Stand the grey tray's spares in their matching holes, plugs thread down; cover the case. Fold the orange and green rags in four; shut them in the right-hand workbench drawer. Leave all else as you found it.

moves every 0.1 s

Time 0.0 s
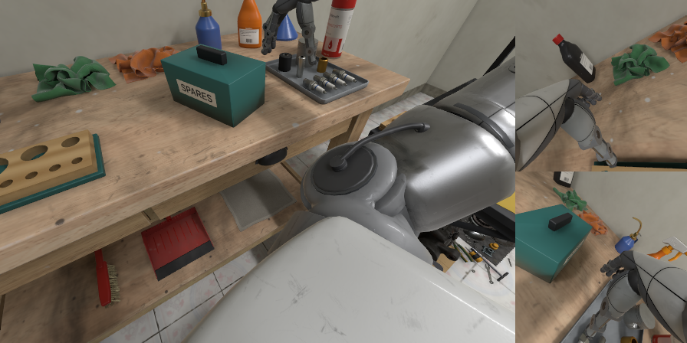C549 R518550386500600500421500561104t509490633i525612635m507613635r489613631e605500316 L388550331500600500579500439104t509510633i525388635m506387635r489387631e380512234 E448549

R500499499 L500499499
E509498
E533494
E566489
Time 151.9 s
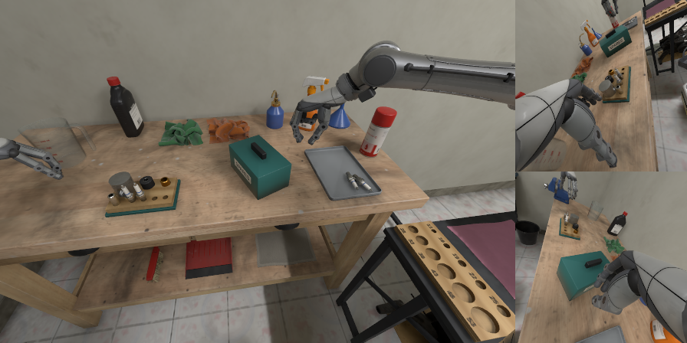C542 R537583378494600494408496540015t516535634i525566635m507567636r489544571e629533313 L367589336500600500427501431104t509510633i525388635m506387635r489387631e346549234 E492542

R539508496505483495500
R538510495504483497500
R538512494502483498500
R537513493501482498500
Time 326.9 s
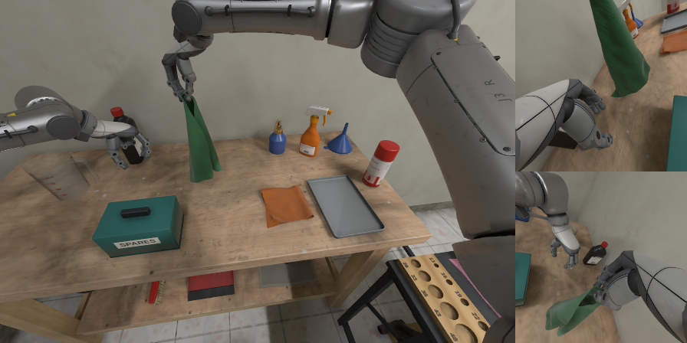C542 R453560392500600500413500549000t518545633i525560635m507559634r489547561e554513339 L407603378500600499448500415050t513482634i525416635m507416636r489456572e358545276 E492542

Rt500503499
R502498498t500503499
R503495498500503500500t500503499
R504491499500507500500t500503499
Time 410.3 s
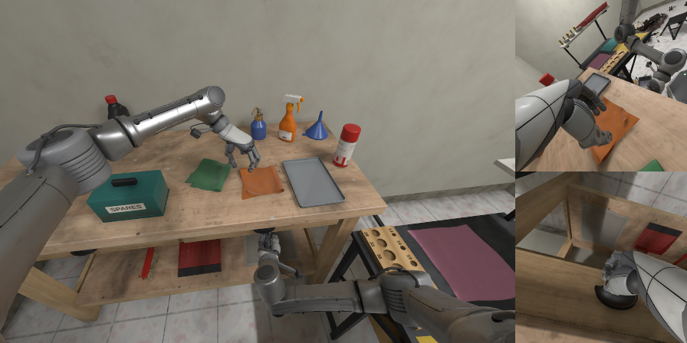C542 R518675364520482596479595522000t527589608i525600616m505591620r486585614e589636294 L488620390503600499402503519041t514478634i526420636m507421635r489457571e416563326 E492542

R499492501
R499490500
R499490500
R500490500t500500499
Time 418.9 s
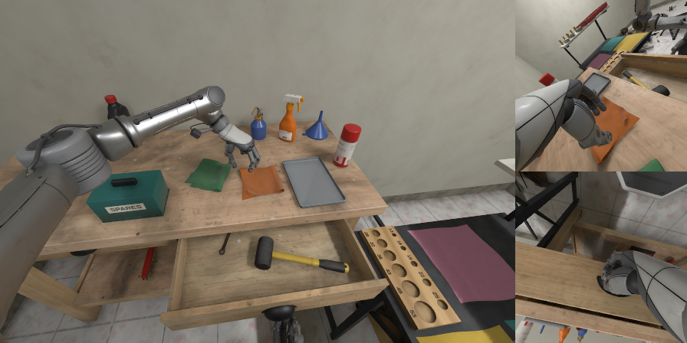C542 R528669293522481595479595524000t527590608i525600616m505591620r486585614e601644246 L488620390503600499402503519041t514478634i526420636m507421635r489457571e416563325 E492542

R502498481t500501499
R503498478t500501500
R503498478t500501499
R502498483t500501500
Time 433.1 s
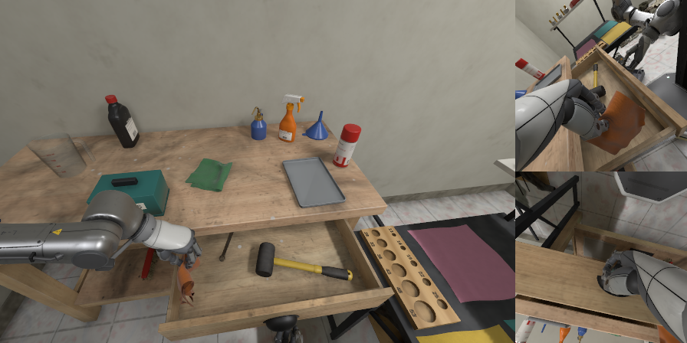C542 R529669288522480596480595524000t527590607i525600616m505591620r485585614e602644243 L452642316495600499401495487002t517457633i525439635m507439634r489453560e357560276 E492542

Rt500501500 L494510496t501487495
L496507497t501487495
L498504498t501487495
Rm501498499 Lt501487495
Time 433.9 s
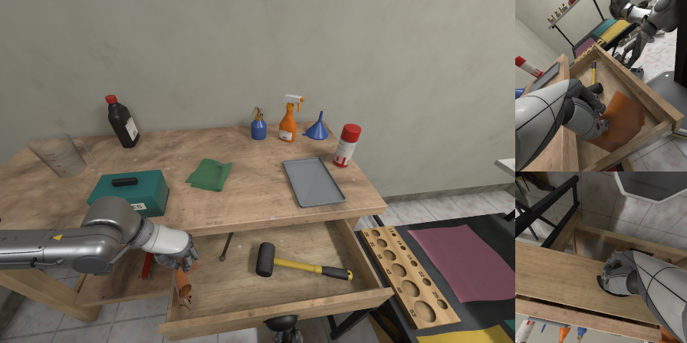C542 R529669288522480596480595524000t528591607i525601615m506591620r486585614e602644243 L449646316495600499401495487002t517457633i525439635m507439634r489453560e356561275 E492542

Rt500501500 Lt501487495
Lt501487495
Rt500500501 L502499499t501487495
Rt500501499 Lt501487495
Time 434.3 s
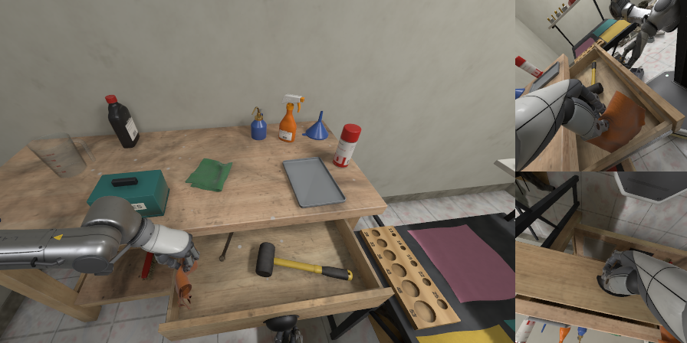C542 R529669288522480596480595524000t528591608i525601615m506591620r486585614e602644243 L450646316495600499401495487002t517457633i525439635m507439634r489453560e356562275 E492542

Rt500501500m500498499 Lt501487495
Rt500501499 Lt501487495
Rt500499500 Lt501487495
Rt500500499 Lt501487495
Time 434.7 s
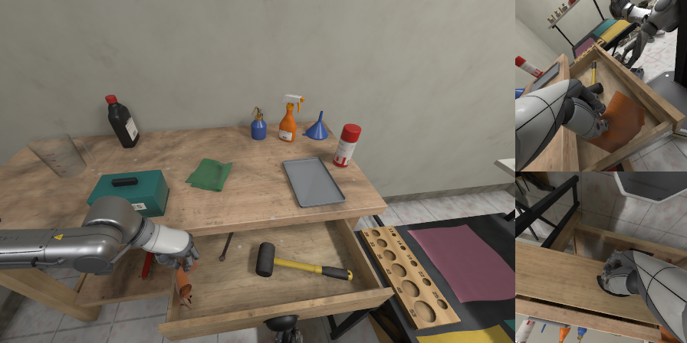C542 R529669288522480596480595524000t528590607i525601615m505591620r486585614e602644243 L450646316495600499401495487002t517457633i525439635m507439634r489453560e356562275 E492542

Rr501489495 Lt501487495
Rt500500501 Lt501487495
Rt500500501m499499499 Lt501487495
Rt500501500 Lt501487495
Rt500500501 L501499498t501487495
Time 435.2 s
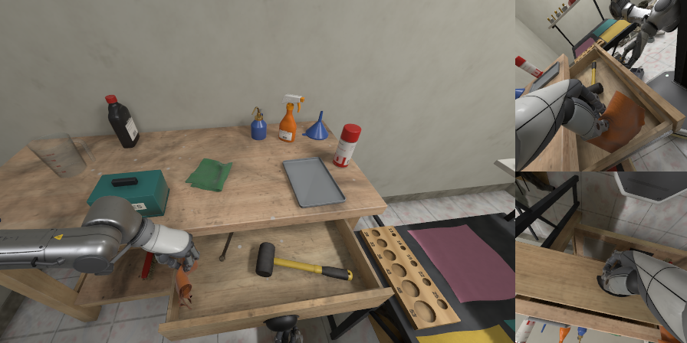C542 R529669288522480596479595524000t528590607i525601615m505591620r486585614e602644243 L450646316495600499401495487002t517457633i525439635m507439634r489453560e356562275 E492542

Rt500500499 L502503498t501487495
Rt500499500 L504507498t501487495
Rt500500499m501499499 L507510499t501487495
Rt500500501 L510511500t501487495
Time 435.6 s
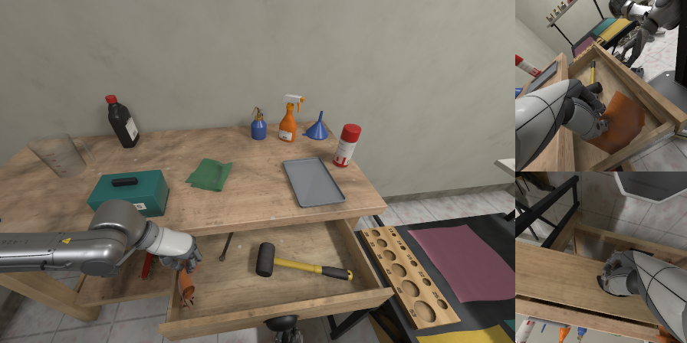C542 R529669288522480596480595524000t527590607i525600615m505591620r486585614e602644243 L451649316495600499401495487002t517457633i525439635m507439634r489453560e357565276 E492542

Rt500501500 L514510500500500501500t501487495
L515509500t501487495
Rt500501500 L516508500501499501500t501487495
Rm500498499 L516507500501499502500t501487495
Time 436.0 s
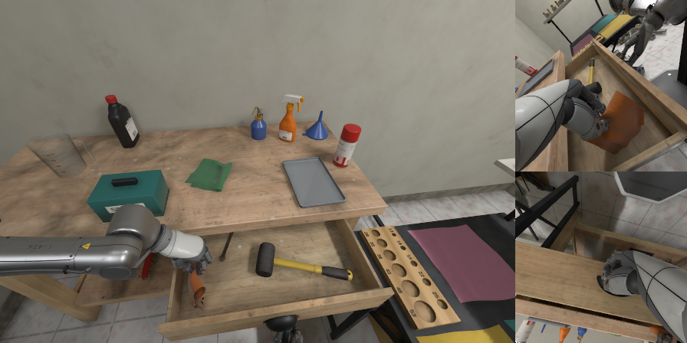C542 R529669288522481596480595524000t527590607i525600615m505591620r486585614e602644243 L458654317493600499401493486002t517457633i525439635m507439634r489453560e361572280 E492542

Rt500502499r501489496 L516507501t501487495
Rt500502500 L516508501500500501500t501487495
Rt500502499 L516509500500499500500t501487495
Rt500501500 L515509500t501487495
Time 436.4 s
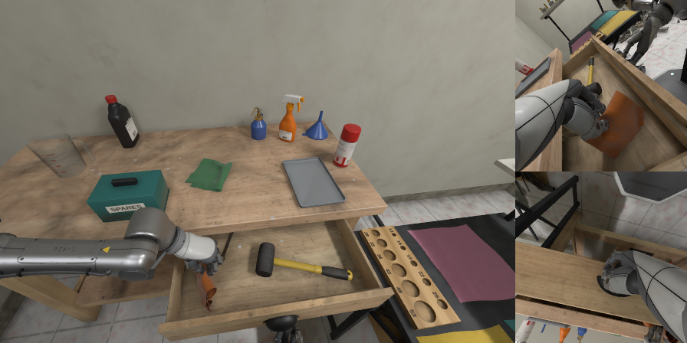C542 R529669288522481596479595524000t528591608i525601615m505591620r486585614e602644243 L464658318492600498401492485002t517457633i525439635m507439634r489453560e365579285 E492542

Rt500500499 L514510500500499500500t501487495
Rt500499500 L514510500500499500500t501487495
Rt500500499 L514510500501498499500t501487495
Rt500499500 L513511501t501487495
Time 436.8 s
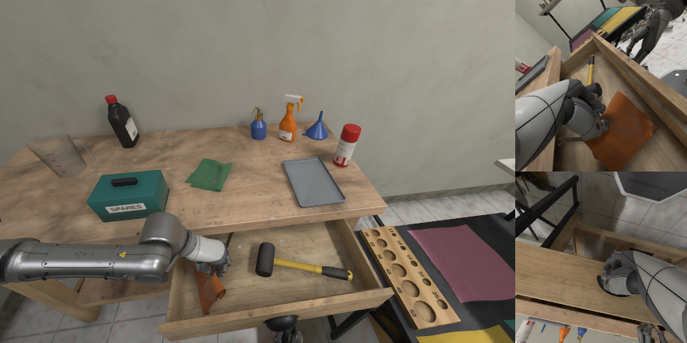C542 R529669288522480596479595524000t527590607i525601615m505591620r486585614e602644243 L470663319493600498402493483002t517457633i525439635m507439634r489453560e369586287 E492542

Rt500500501 L513511500t501487495
Rt500501499 L513511500501499500500t501487495
Rm501499499 L513511500501498499500t501487495
Rt500501500 L513511500t501487495
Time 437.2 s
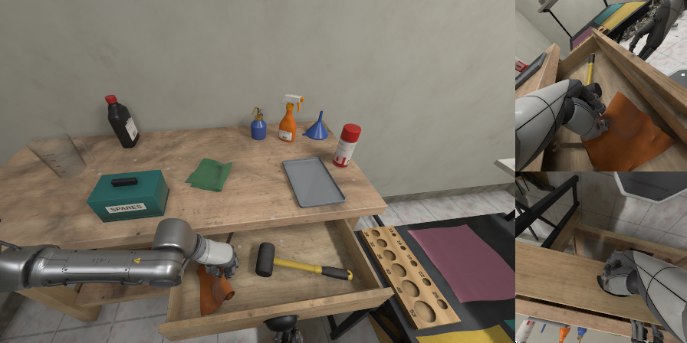C542 R529669288522480596479595524000t527590607i525600615m505591620r486585614e602644243 L475669319494600499402494482002t517457633i525439635m507439634r489453560e374593288 E492542

Rt500501499 L513510500500499499500t501487495
Rt500501500 L513511501500498499500t501487495
L513511500501498499500t501487495
L513510500501498499500t501487495
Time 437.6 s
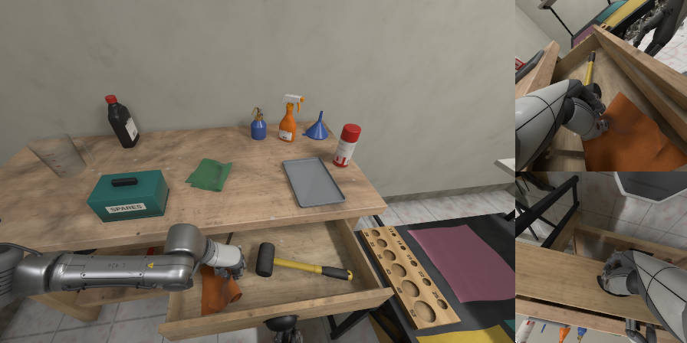C542 R529669288522481596479595524000t528590608i525601615m505591620r486585614e602644243 L481674320495600499402495479002t517457633i525439635m507439634r489453560e378600289 E492542

Rt500501499 L514509500501499498500t501487495
Rt500501500m500498499 L515508501501499497500t501487495
Rt500501499 L515507501502498496500t501487495
Rt500501500 L514506500502498495500t501487495
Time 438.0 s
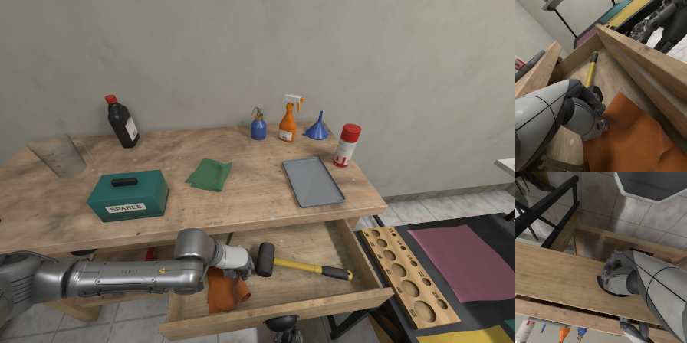C542 R529669288522481596479595524000t528590608i525601615m505591620r486585614e601644243 L487678321500600500403500477002t517457633i525439635m507439634r489453560e382607288 E492542

Rt500501499 L511504499501498496500t501487495
Rt500499500 L508503500501499497500t501487495
Rt500500499 L505501500t501487495
Rt500499500 Lt501487495
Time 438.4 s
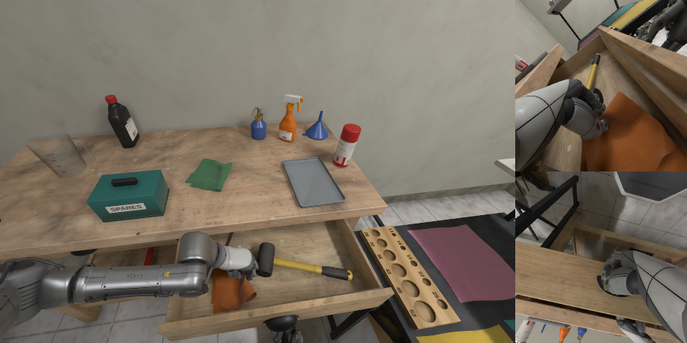C542 R529669288522480596479595524000t527590607i525600615m505591620r486585614e601644243 L490680322504600501403504476002t517457633i525439635m507439634r489453560e384610286 E492542

Rt500501499 Lt501487495
Lt501487495
Rt500501500 Lt501487495
Lt501487495
L500499498t501487495
L499499498t501487495
Rm501498499 Lt501487495
Rt500501499 Lt501487495
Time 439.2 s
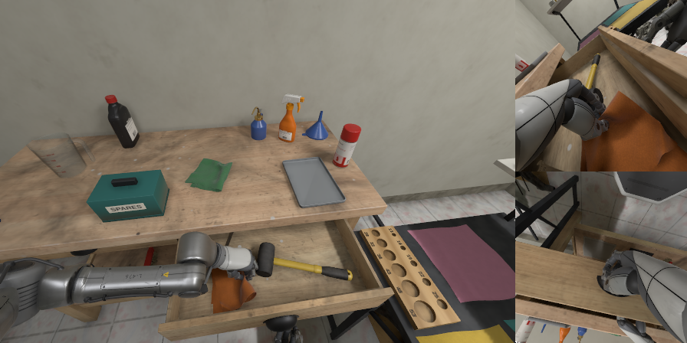C542 R529669288522480596479595524000t527590607i525600615m505591620r486585614e602644243 L490680322504600501403504476002t517457633i525439635m507439634r489453560e384610286 E492542

Rt500501500 Lt501487495
Rt500501499 Lt501487495
Rt500501500 Lt501490497i499507498m499506498r500501501
Rt500501499 L499499499t500496499i499503499m499503499r500502505
Rt500501500m500498499 L498498498t499505501i500496500m500496500r500503507
Rt500501499 L497497498t499508501i500494500m500495500r500501506
Rt500501500 L498495498m500495501r500501506
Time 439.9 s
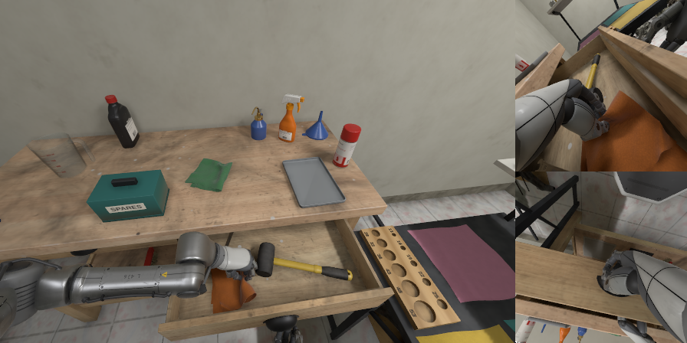C542 R529669288522481596479595524000t527590608i525600615m505591620r486585614e601644243 L489679322504600501403504476009t517461634i525436635m507436634r489456567e383610286 E492542

Rt500501499r501488495 L498493498
Rt500501500 L498491498t499503500i500498500m500497500r500501503
Rt500501499 L499488499i500498500m500498500
Rt500501500 L499483498t499503500i500497500m500497500
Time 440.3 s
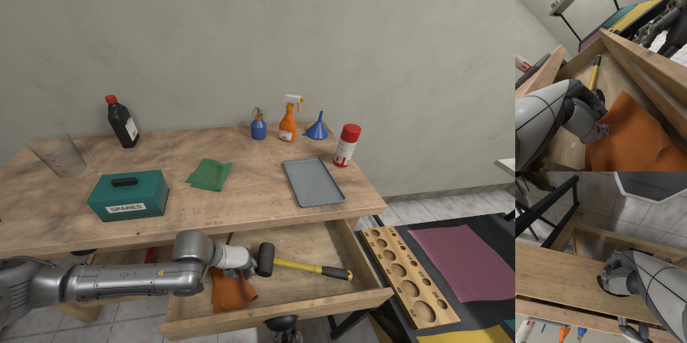C542 R529669288522481596479595524000t527590608i525600615m505591620r485585614e602644243 L488676322504600501403504476018t516467634i526432635m507432635r489457571e382608286 E492542

Rt500501499 L499479498e495486507
Rt500499500 L499475498t499503500i500497500m500497500e495484509
Rt500500499 L499473499t499506500i500494500m500494500e495483509
Rt500501500 L500479498t499508500i500492500m500492500
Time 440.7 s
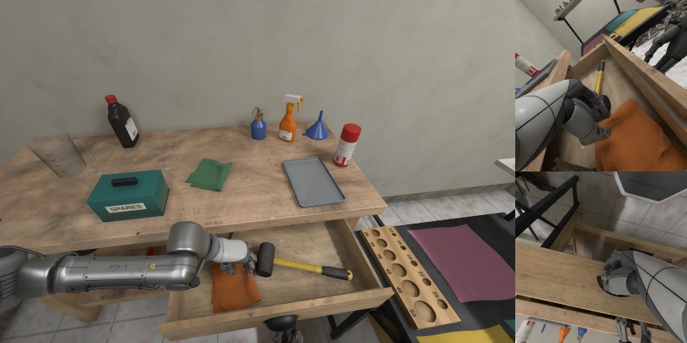C542 R529668288522481596479595524000t527590607i525600615m505591620r485585614e602644243 L487666322504600501403504476026t515470634i526428635m507428635r489457571e379602289 E492542

Rt500501500 L501489498
hold
hold
Rt500501500 L500497499t500499500i500501500
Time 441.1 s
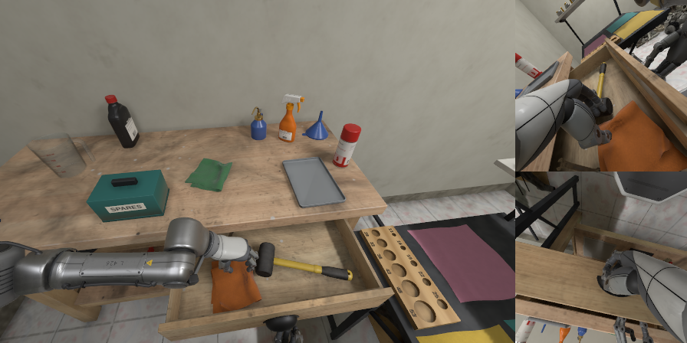C542 R529669288522481596480595524000t527590607i525600615m505591620r485585614e602644243 L487663322504600501403504476038t514476634i526422635m507422635r489457571e379600289 E492542

Rt500502499 L499485501500501500500t500503500i500497500m500497500
Rt500502500 L498471504500502501500t499506500i500494500m500494500
Rt501503498i500495500 L496462506500503502500
Rt500501499m501499499r502489496 L496457507500504501500
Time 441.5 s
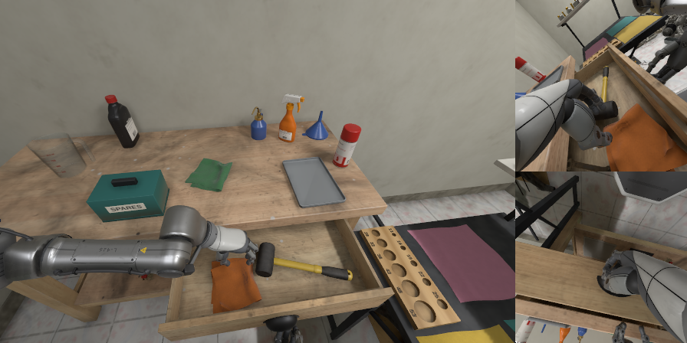C542 R529669288522481596480595524000t528591608i525601615m505591620r485585614e602644243 L486653324502600501402503478047t513481634i526417635m507417636r489457571e377591294 E492542

Rt500501498 L495456508500504501500
Rt500499500 L495457510499504501500
L494462517499504501500
L493467525500505501500
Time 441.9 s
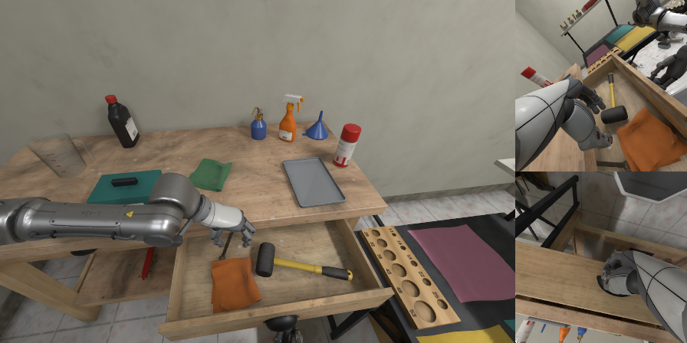C542 R529669288522480596479595524000t528590607i525601616m506591620r486585614e602644243 L483635329501600500401501484050t513482634i526416635m507416636r489457571e375573300 E492542

L491475532500505501500
Rt500500499m500499499 L490483537500505500500
Rt500500501 L490491540500505500500
Rt500501500 L490495541500504500500
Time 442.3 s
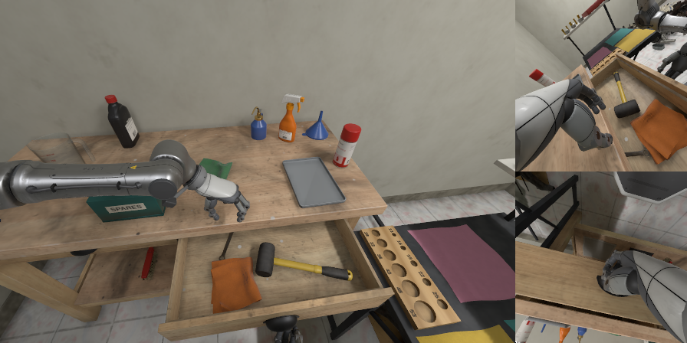C542 R529668288522480596479595524000t527590607i525601616m506591620r486585614e602644243 L479628346501600500400501492050t513482634i526416635m507416636r489457571e378561304 E492542

L490496541500504500500
L489496540500505500500
Rt500501500r501488496 L489496540501505500500
Rt500502499m500498499 L490496540501504500500
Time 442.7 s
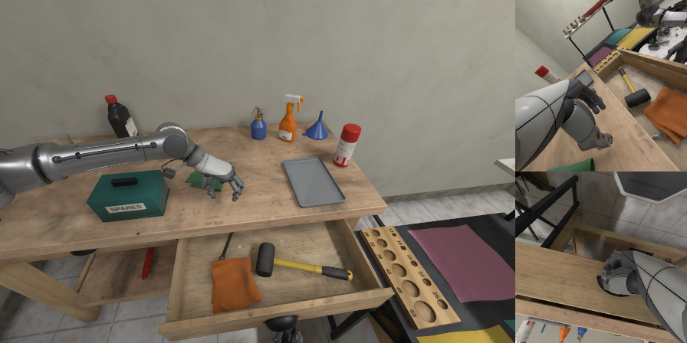C542 R529668288522481596479595524000t528591607i525601616m505591620r486585614e602644243 L474627364502600499400502499050t513482634i526416635m507416636r489457571e384562309 E492542

Rt500501500 L490496541501504500500e523503516
Rt501503498 L490496541501504500500
Rt501504496 L490497541501504500500
L490500541501504500500
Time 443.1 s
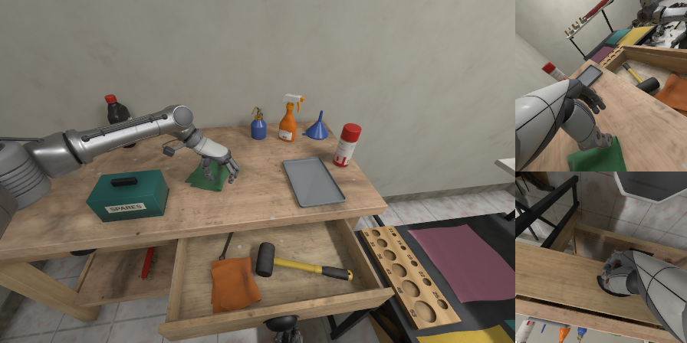C542 R529668288522481596479595524000t528591608i525601616m505591620r486585614e602644242 L469626383503600499400503506050t513482634i526416635m507416636r489457571e395564316 E492542

Rt500500499 L490504540501503501500
L491509538501503501500
Rt500499500 L493513531
Rt500500499 L495515523
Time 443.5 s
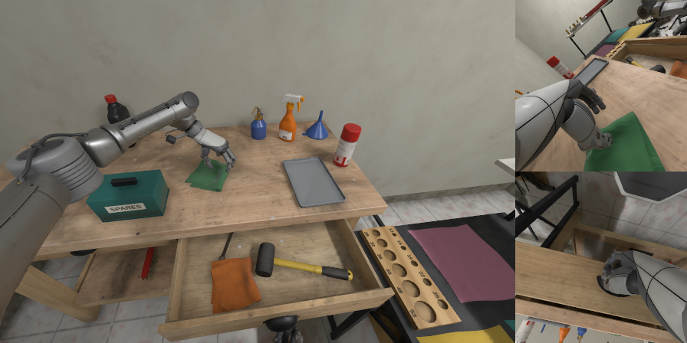C542 R529668287522481596479595524000t528591607i525601616m505591620r486585614e602644242 L465630400504600499401504510050t513482634i526416635m507416636r489457571e413567324 E492542

R501498493t500499500 L496512516
Rt500501499 L497509510
Rt500501500i500494499 L498504503
Rr501489495 L499500498
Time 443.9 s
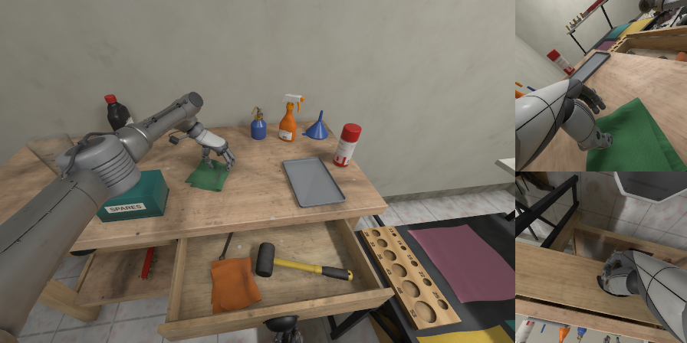C542 R529668287522481596479595524000t527590607i525600616m505591620r486585614e601644242 L464634406503600499401503510050t513482634i526416635m507416636r489457571e427568327 E492542

Rm500499498
hold
hold
Rt500502499
